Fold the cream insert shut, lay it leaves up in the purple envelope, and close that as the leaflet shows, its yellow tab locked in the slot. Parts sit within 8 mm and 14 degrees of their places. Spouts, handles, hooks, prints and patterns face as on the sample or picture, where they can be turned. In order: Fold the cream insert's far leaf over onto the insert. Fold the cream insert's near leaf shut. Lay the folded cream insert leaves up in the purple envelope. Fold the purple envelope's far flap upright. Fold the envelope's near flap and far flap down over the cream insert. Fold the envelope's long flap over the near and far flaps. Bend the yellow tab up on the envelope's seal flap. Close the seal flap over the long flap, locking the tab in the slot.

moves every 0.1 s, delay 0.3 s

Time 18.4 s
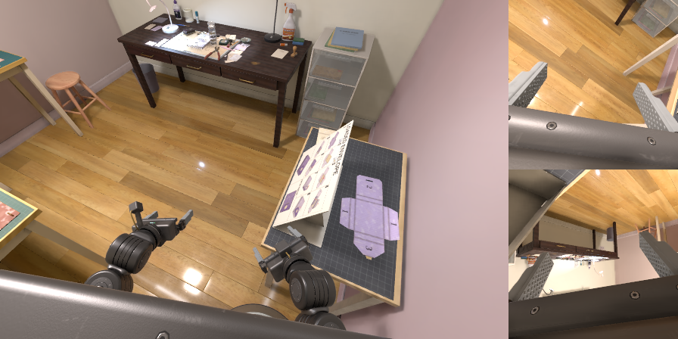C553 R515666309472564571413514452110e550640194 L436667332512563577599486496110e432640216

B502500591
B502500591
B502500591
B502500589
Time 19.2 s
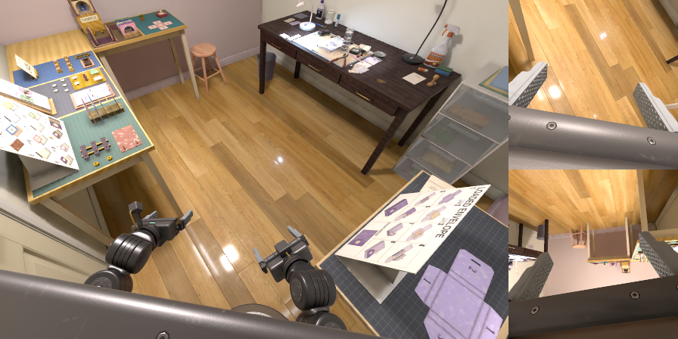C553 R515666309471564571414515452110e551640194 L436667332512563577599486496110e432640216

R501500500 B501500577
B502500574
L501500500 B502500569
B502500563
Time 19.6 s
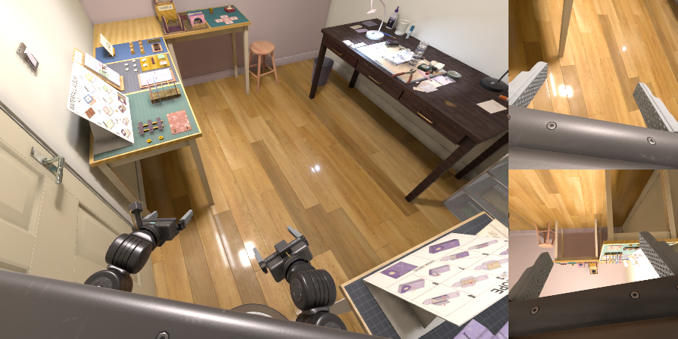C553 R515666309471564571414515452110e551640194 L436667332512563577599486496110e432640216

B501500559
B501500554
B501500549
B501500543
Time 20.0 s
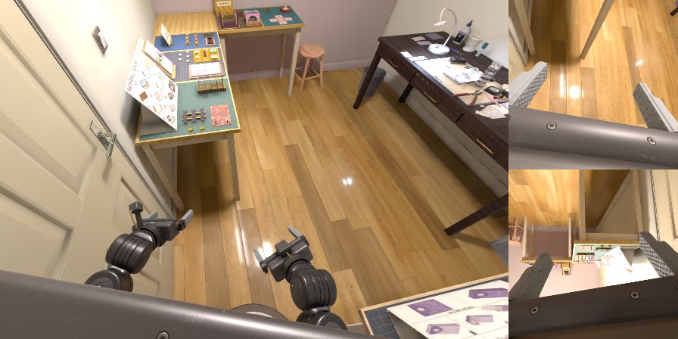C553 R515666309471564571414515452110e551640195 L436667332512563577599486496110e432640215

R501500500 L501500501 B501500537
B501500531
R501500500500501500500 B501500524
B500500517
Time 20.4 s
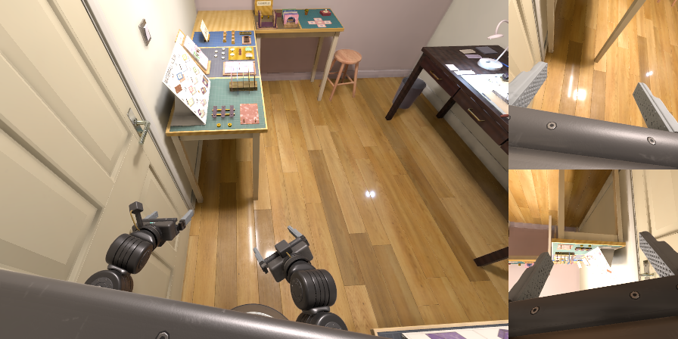C553 R515666309471564571414515452110e552640196 L436667332512563577599486496110e432640214

R500500499 L501500500500501500500 B500500511
hold
B503500499
B507500494
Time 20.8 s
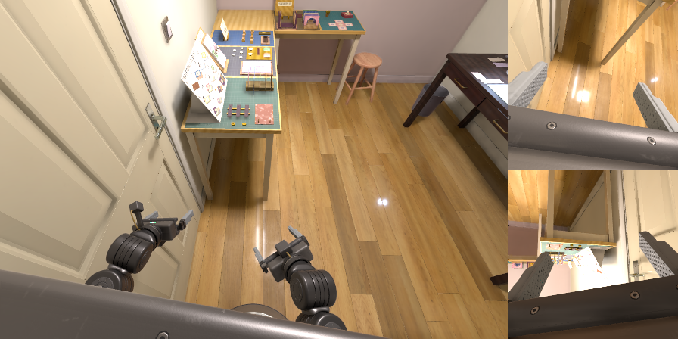C553 R515666309472564571413515452110e551640196 L436667332512563577599486496110e432640214

B513500489
L500500502 B519500484
B524500480
L501500502 B529499476
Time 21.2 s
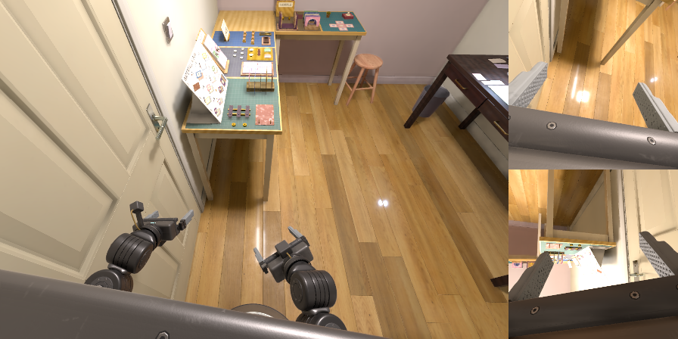C552 R516666309472564571413515452110e551640196 L437667333513563577599486495110e431640215

R501500501 B534499471
L501500501 B540499468
B544499466
B549498460
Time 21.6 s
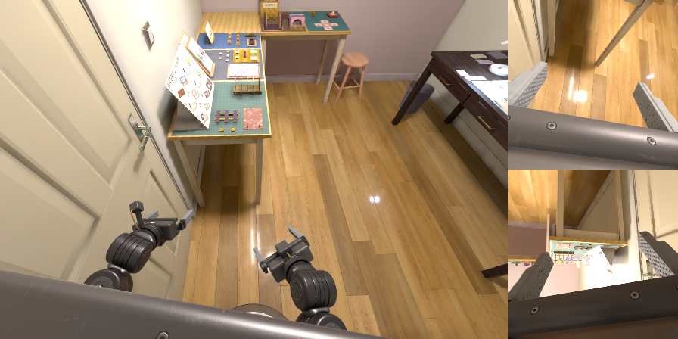C553 R516666309472564571413515452110e551640196 L437667332513563577599486495110e432640215

B553498456
B557498454
B561497452
R501500500 L501500500 B565497446
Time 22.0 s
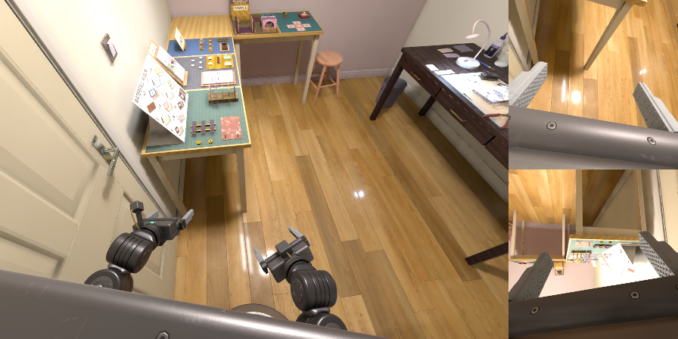C553 R516666309472564571413515452110e552640194 L437667333513563577599486495110e431640211

B567497445
B569496444
B572496441
B575496440
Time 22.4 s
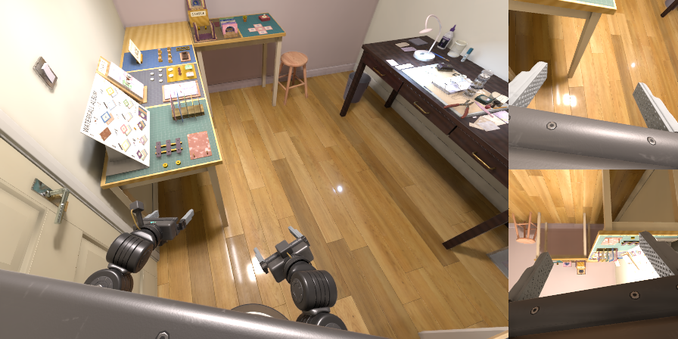C553 R516666309472564571413515452110e552640194 L437667333513563577599486495110e431640211

L502500501 B576496440
B578495436
B579495436
B579495437
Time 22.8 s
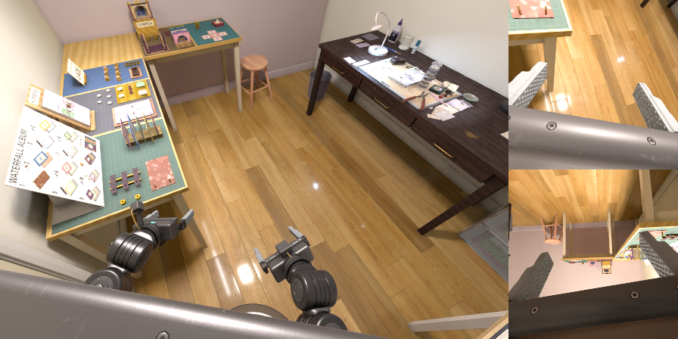C553 R516666309472564571413515452110e552640193 L437667333513563577599486495110e431640210

B578495438
B579495437
B579495437
B577495439
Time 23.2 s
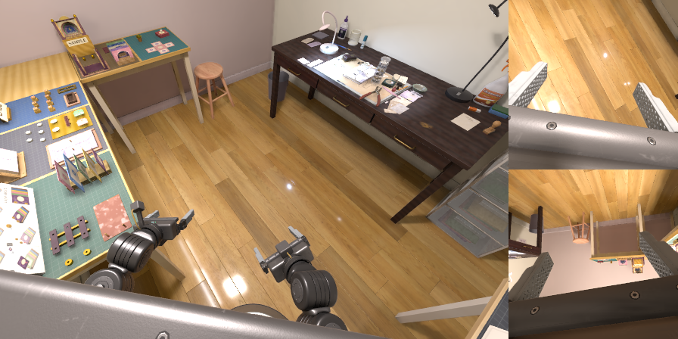C553 R516666309472564571413515452110e552640195 L437667332513563576599486495110e432640214

B576495439
B573496442
B571496444
B568496445
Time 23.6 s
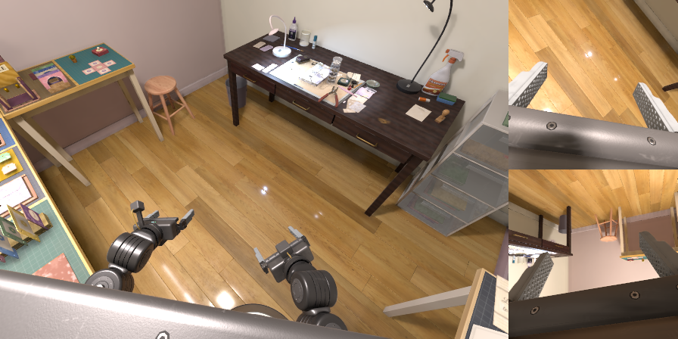C553 R516666309472564571413515452110e552640196 L437667333513563577599486495110e432640215

B565496447
B562496451
L500499499 B559497454
B555497458
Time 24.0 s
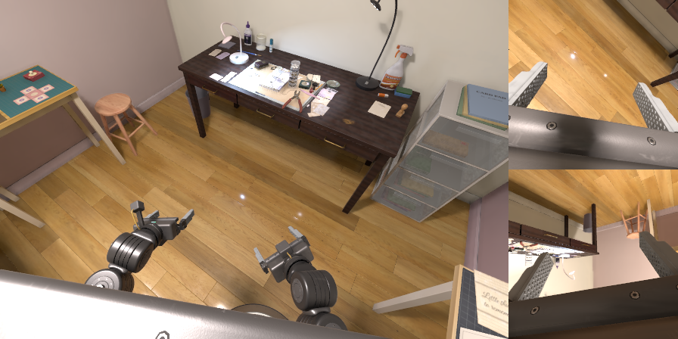C553 R516666309472564571413515452110e552640193 L437667333513563577599486495110e432640210

B550497461
L500499499500500500500 B545498465
L500499498 B541498470
B536498474
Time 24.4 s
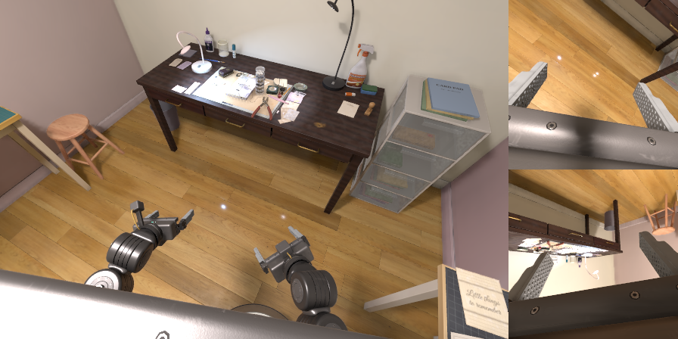C553 R516666309472564571413515452110e551640193 L437667332513563576599486495110e431640211

B531499478
B526499485
R499499499 L499499498 B521499488
B516499490
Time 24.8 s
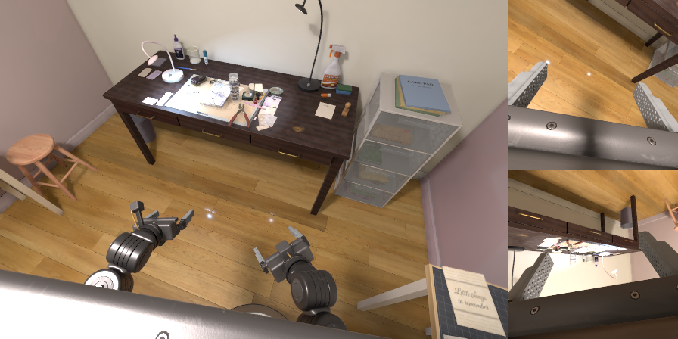C553 R516666309472564571413515452110e551640194 L437667332513563576599486495110e431640212

B510499495
B504499498
B501499496
B500499489
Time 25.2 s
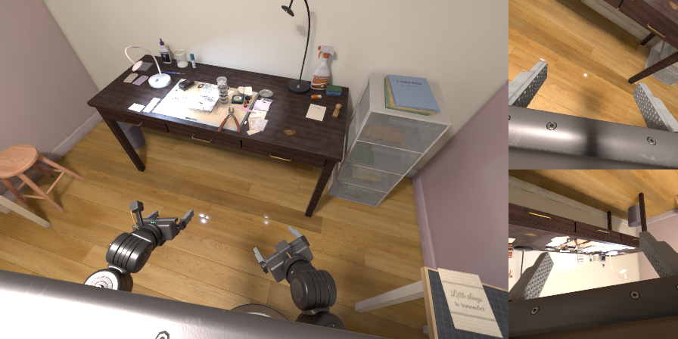C553 R515666309472564571413515452110e551640195 L437667332513563576599486495110e431640214

R500500499 B502499480
B502499473
R501501501 L501501502 B504499467
B504499462
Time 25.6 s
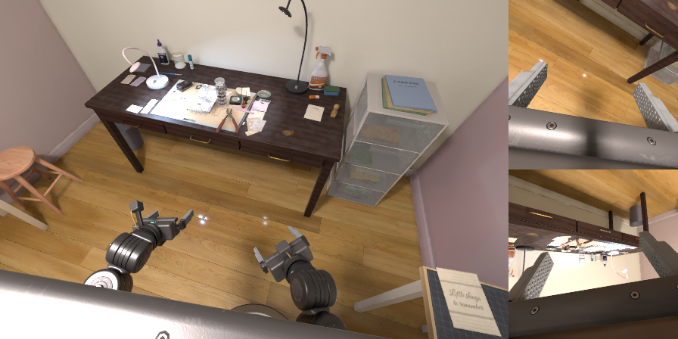C553 R516666309472564571413515452110e551640196 L437667333513563577599486495110e431640215

R501500499 L501500500 B505499455
B505499450
B506499443
B506499438
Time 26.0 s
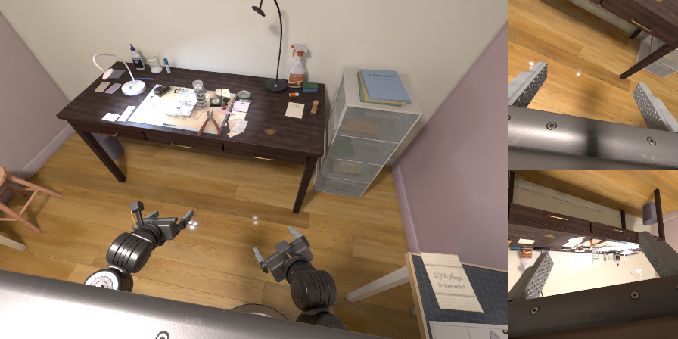C553 R516666309472564571413515452110e551640196 L437667332513563576599486495110e431640213

L501500501 B507499432
B507499428
R501500500 B508499425
B508499421
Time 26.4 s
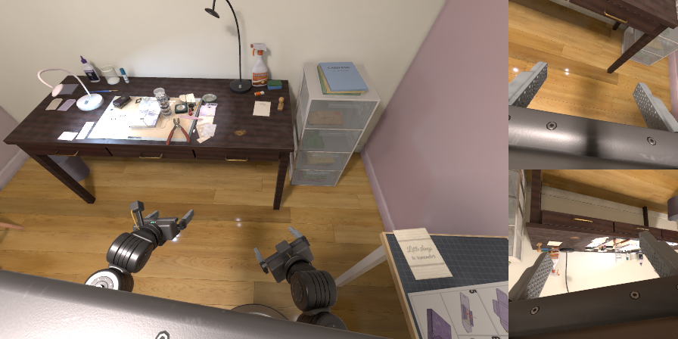C553 R516666309472564571413515452110e552640197 L437667333513563576599486495110e432640213

B508499417
B508498414
B509498413
B509498413
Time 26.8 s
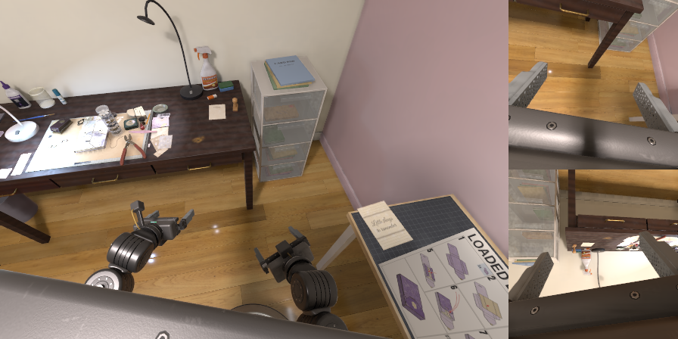C553 R516666309472564571413515452110e552640197 L437667333513563576599486495110e432640213

B509498412
B508498413
B508498414
B508498414
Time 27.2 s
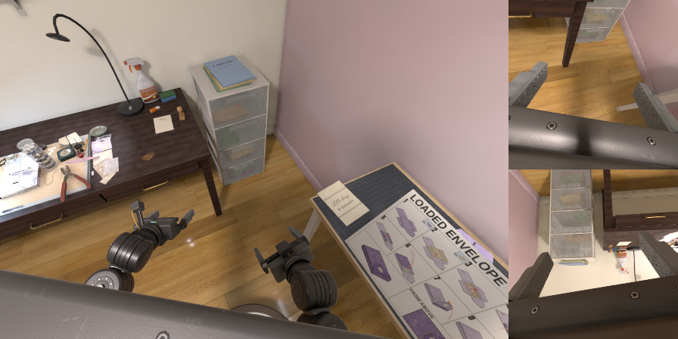C553 R516666309472564571413515452110e552640197 L437667333513563576599486495110e432640212

B508498416
B508498419
B508498422
B507498426
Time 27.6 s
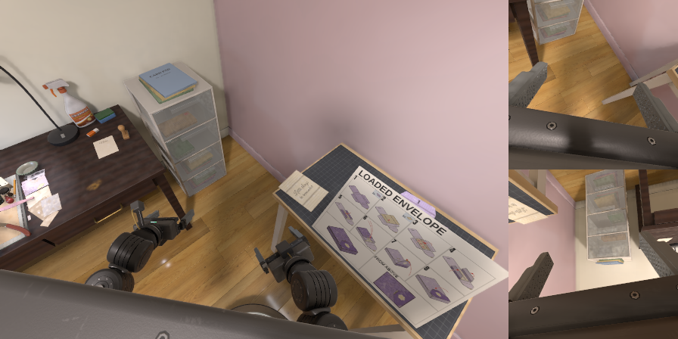C553 R516666309472564571413515452110e552640196 L437667333513563576599486495110e432640215

B506498431
B506498435
B505498439
B504498446
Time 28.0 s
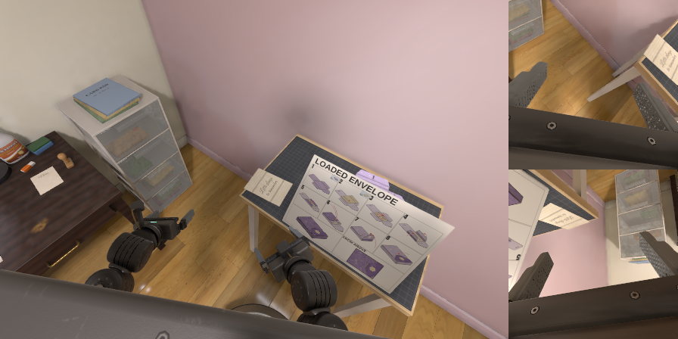C553 R516666309472564571413515452110e552640195 L437667333513563576599486495110e432640215

B503498452
B503498458
L499499499 B502498465
B502498472
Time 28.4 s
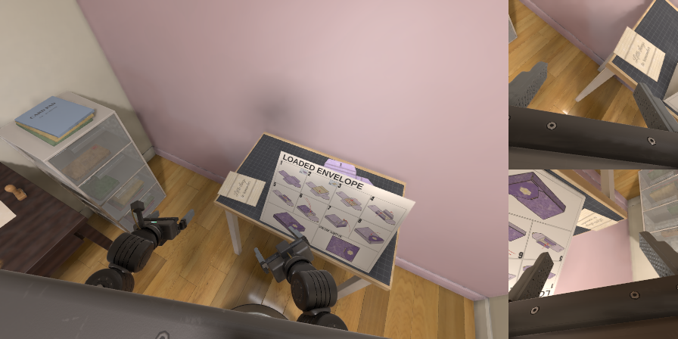C553 R516666309472564571413515452110e552640196 L437667333513563576599486495110e432640213

R499500500 B501498479
B500498487
L499500499
L499500499
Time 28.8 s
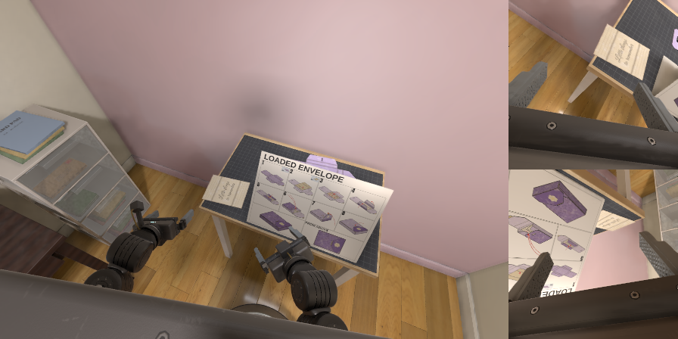C553 R516666309472564571413515452110e552640196 L437667333513563576599486495110e431640215

hold
hold
hold
R500500500501498497500 L502501504499501501500 B500500500
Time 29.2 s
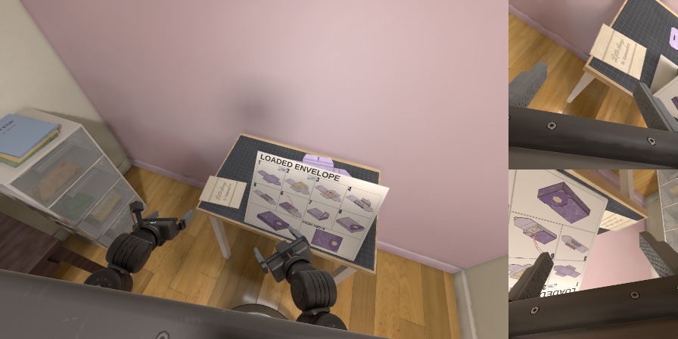C553 R516666309472564571413515452110e551640196 L437667332513563576599486495110e431640215

R500500500503494494500 L506503509499503501500
R500500500505489488500 L513508522498506503500
R501500501507483482500 L519513533497508504496
R500500501510478475500 L525515543496509504500
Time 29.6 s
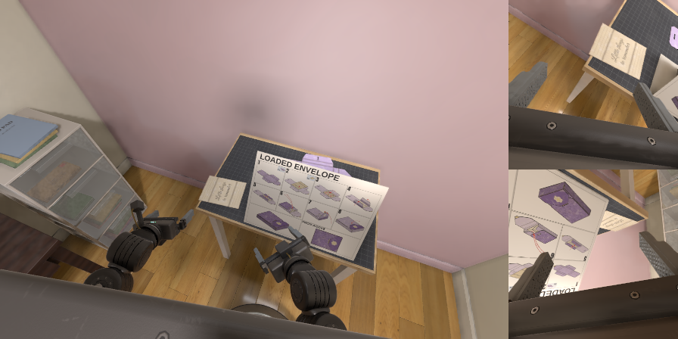C553 R516666309472564571415517451110e551640196 L437667333513564576599487494110e431640215

R500500501512474471500 L527517546496508503500e491508552
R500500500513472469500 L528517546497507503500e477504553
R500500499513471468500 L527518544497507503497e468499555
R500500500513471468500 L526519544497507503500e468495560
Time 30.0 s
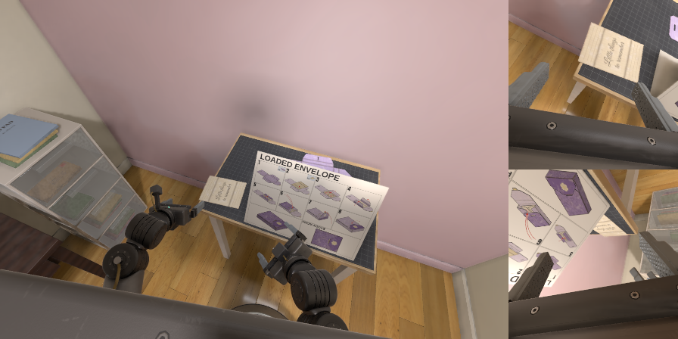C553 R516666309472564571437544436110e555641197 L445672347518567572598491484106e431644229

R500500500513471468500 L526520544497506503500e474491562
R500500501513471468500 L526522545497506503500e480487565
R500500500513471468500 L526522544497507503497e489484564
R500500500513471468500 L525524543497508503500e504484560
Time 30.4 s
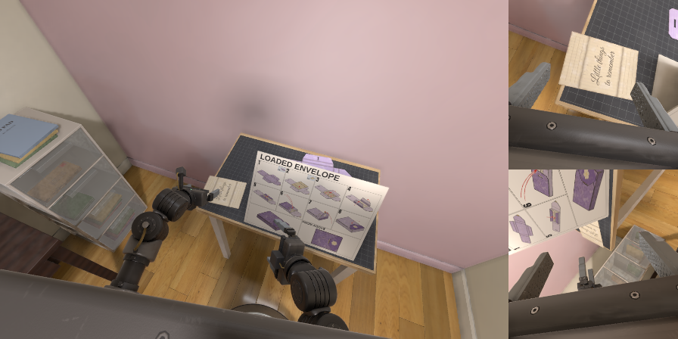C553 R516666309472564571490572431110e562642201 L456680365521571567597494475103e422644252

R500500500513472469500 L525526540497508503500e514483557
R500500500512475473500 L523528534497508503500e518481552
R500500500510479477500 L518527528497508504500e519481545
R501500500507485483500 L511522517e515486530
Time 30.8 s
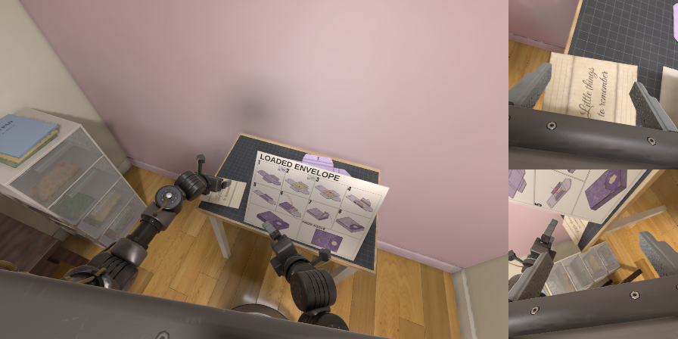C553 R516666309472564571548574452110e567643204 L466689382524575562594498467100e418639276

R500500499504491490500 L506514507499503501500e507493516
R500499499502496495500
hold
hold
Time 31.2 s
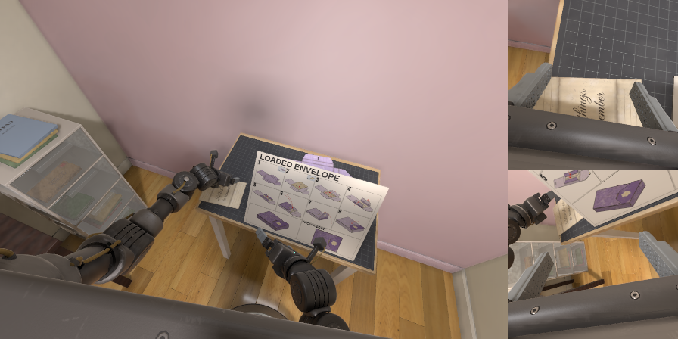C553 R515666309472564571575561475110e571644207 L472698391526577558591500459100e425632294

hold
hold
L500506500499499500500
L500512500
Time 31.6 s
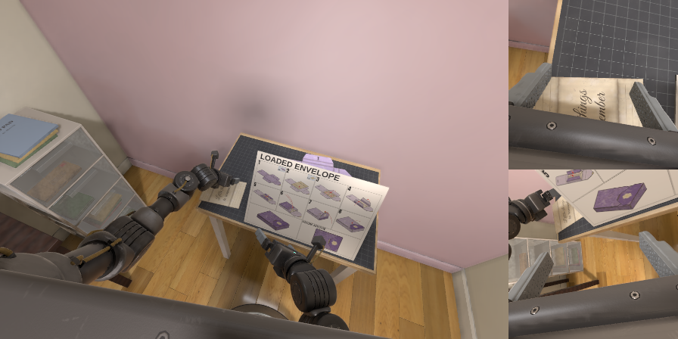C553 R516666309472564571579558479110e572644207 L473699392526578557591500458100e425631295

L500516500
L500516500
L501513500500500499500e504496506
L501510500e502496506
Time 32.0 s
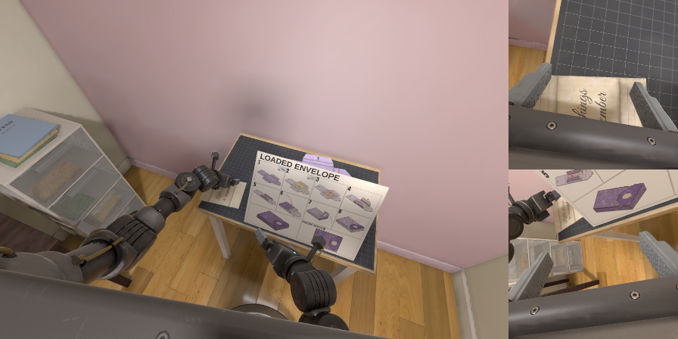C553 R516666309472564571579558479110e572644207 L473702392526578557591500459100e426631296

L500506500e501497505
L499507499
hold
hold
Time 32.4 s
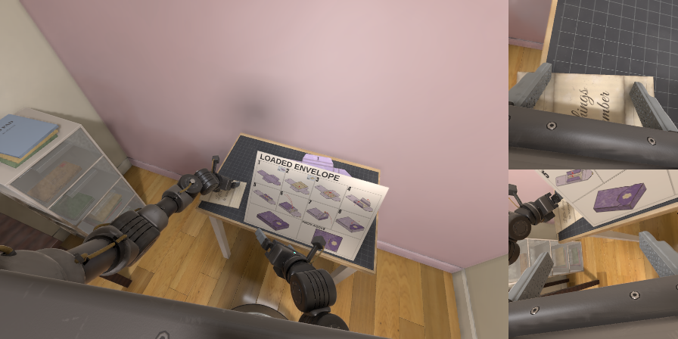C553 R516666309472564571579558479110e571644208 L473707393526577557591500459100e428630298

L499507497
L498507494499501500500
L497507488498502500500
L496507482498503501500
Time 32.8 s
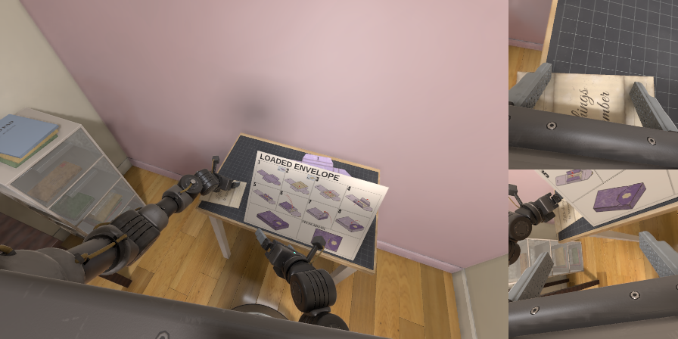C553 R516666309472564572579558479110e571644208 L473707393526577558591500459100e428630299

L495507475498504501500
L494507471498505500500
L494507471498505500500
L494507474497505501500
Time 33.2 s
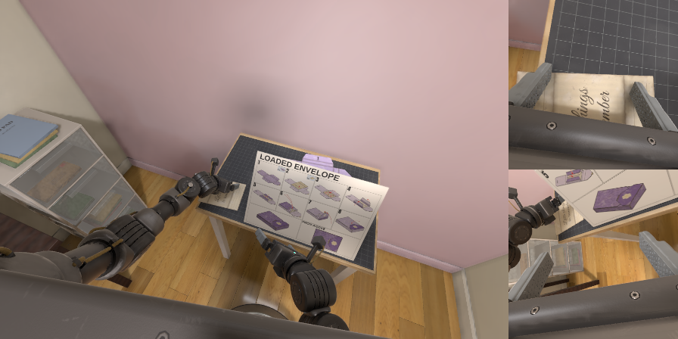C553 R516666309472564571579558479110e571644207 L472706389528577558590500457100e425631296

L495507478497504501500
L496507481498504501500
L497507485
L498507489498502501500
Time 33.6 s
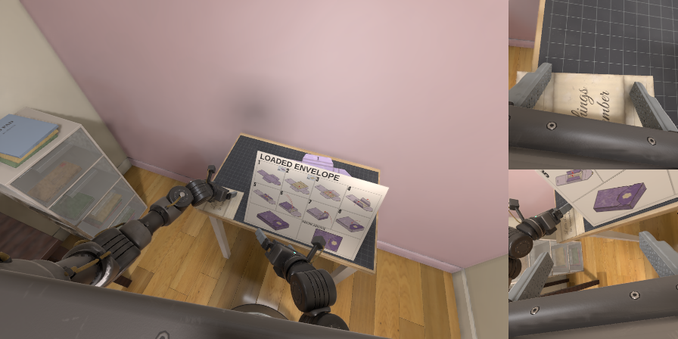C553 R516666309472564571579558479110e572644208 L470707381531577556588500452100e417634289

L498507493
hold
hold
L499507493498501501500
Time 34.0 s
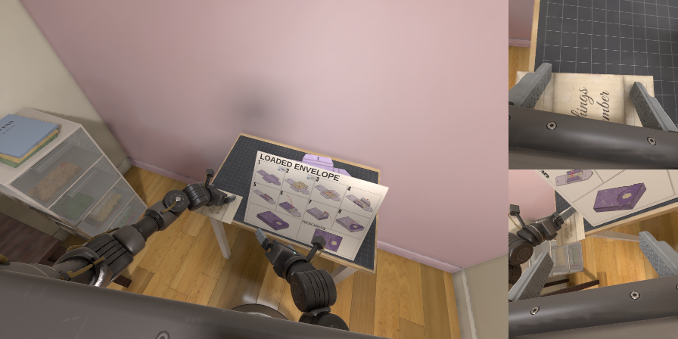C553 R516666309472564571579558479110e572644208 L469707376533576555586500449100e414634286

L499507491
L499507491498502501500
hold
hold
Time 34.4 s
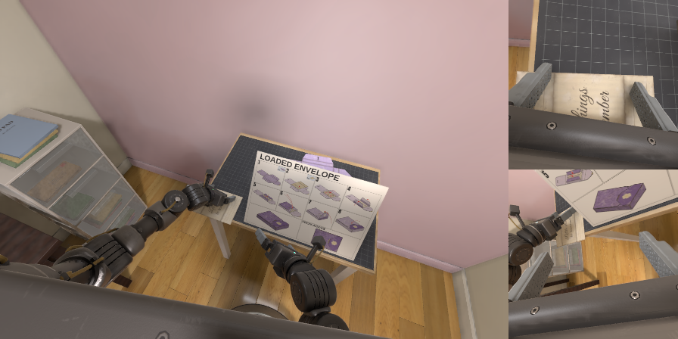C553 R516666309472564571579558479110e571644208 L469707376533577555586500448100e413634285

hold
L498500496
L498495495498499501500
L497493495500494501500e499504489
L495493494502489501500e502508482
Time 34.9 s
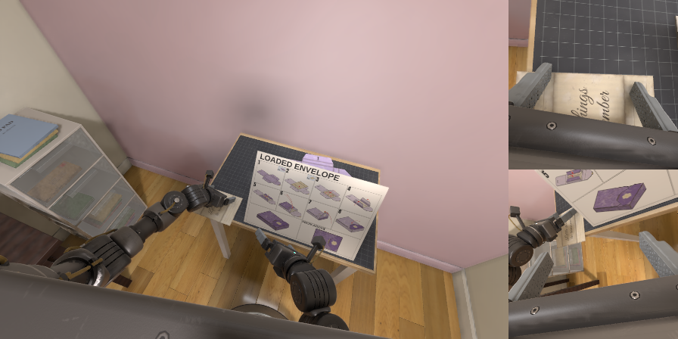C553 R516666309472564571579558479110e571644208 L469707375534577555585500448100e413634285

L489495486503485502500
L483494479504482502500
L477495472504480502500
L475496469505480502497
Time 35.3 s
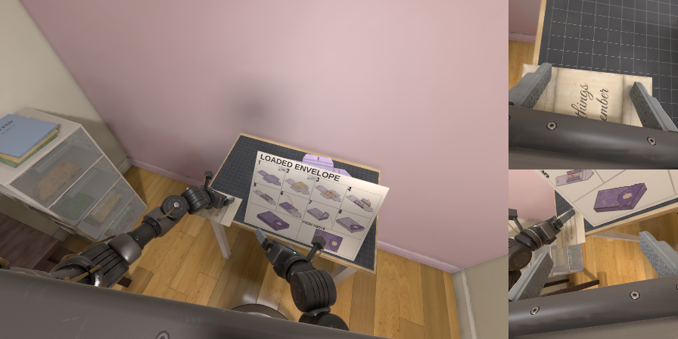C553 R516666309472564571579558479110e572644207 L468704372527577558590501456100e412636281

L475497469505480503500
L477499471505480503500
L482501478505480503500e507504489
L487504484504481503500
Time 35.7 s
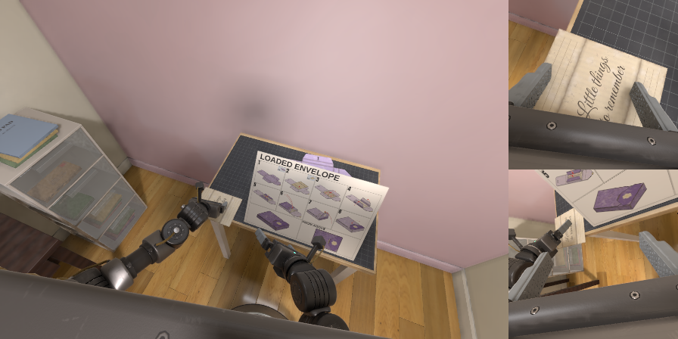C553 R516666309472564571579558479110e572644207 L459702361509574567598506481100e409639267

L493508493503488502500
L497514497501494501500
L499515500
L500514500
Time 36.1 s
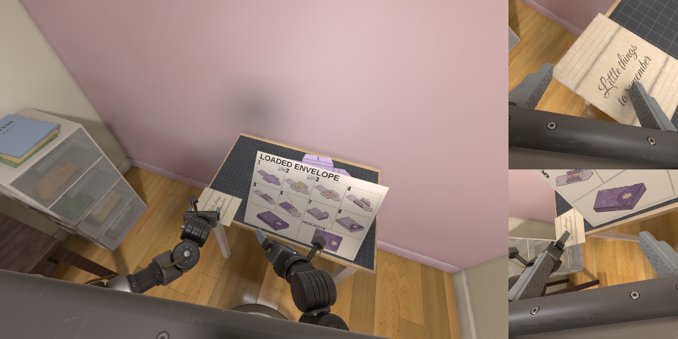C553 R516666309472564571579558479110e572644207 L452703353489570571599509507097e411641261

L499515498501500499500
L498516497503499497500
L496516498504499495500
L496517498504499495500
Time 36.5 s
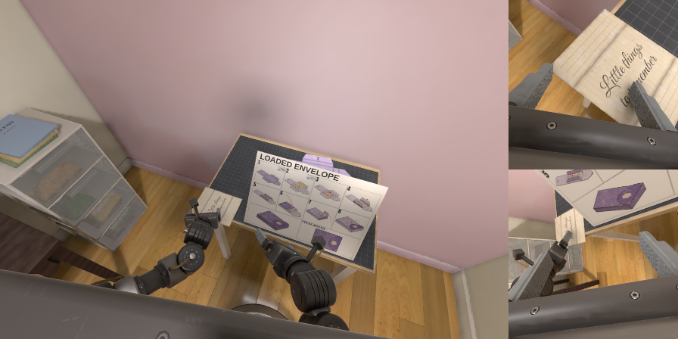C552 R516666310472564572579558479110e571644208 L452706354488568572599507510097e414642262

L496517498504499494500
L497517497503499494500
L497517498502499493500
L497517498501500493500
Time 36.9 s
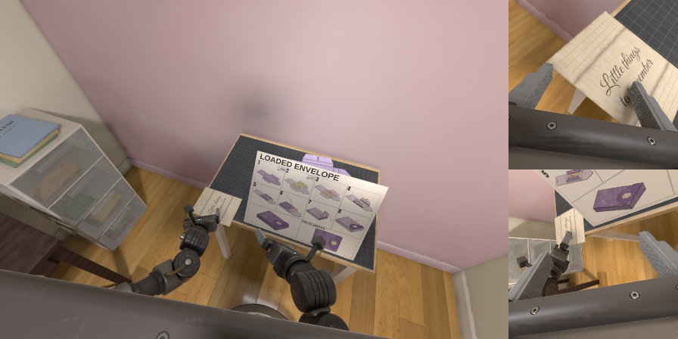C552 R516666309472564572579558479110e572644208 L452707353495561579599492512097e412642258

R499501502 L497516499500501495500
L497515499499502498495
L498514500498504501500
L499513502497508502491
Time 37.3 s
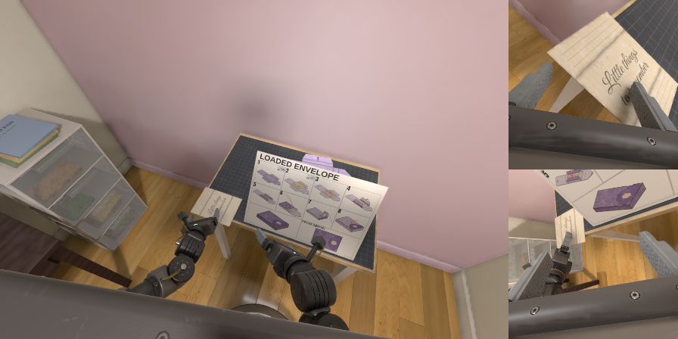C552 R516666309472564572579558479110e571644208 L452709353503555584596476512097e411642255

L500512503496511503500
L499512503496511505492
L500510501496507509500
L499509500496503515493
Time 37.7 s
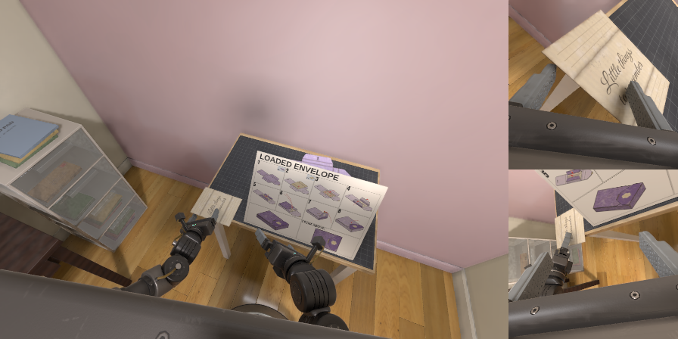C552 R515666310472564572579558479110e571644208 L452710354513552584595469505089e408641256

L501507499495500520500
L502507498494498522495
L503507498493496523500
L503508498492496522496
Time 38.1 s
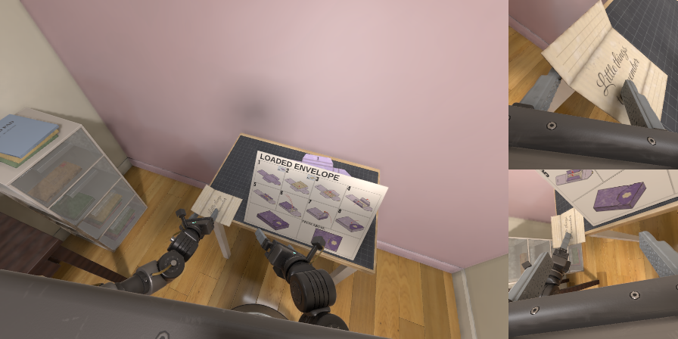C552 R516666310472564572579558479110e572644208 L453709355515553583597477498075e405640258

L503508498490496521500
L503508498488496520494
L505509498486496520500e531503521
L506509499486497519488e529500527
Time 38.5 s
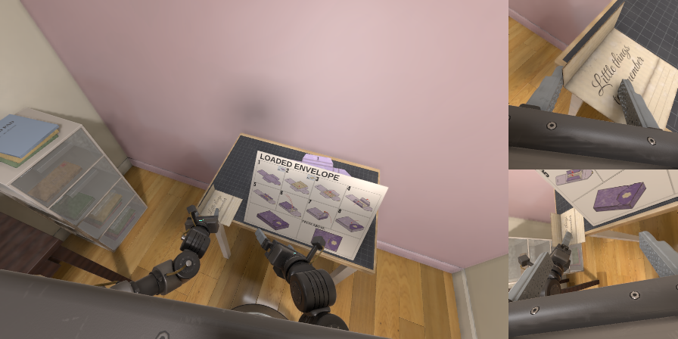C552 R516666310472564572579558479110e571644208 L454706355496559581600500504067e412642260

L505511500486501515500e514497528
L505512502487507510496e498494524
L502514503488512505500e481493516
L501515502490516501500e471491508
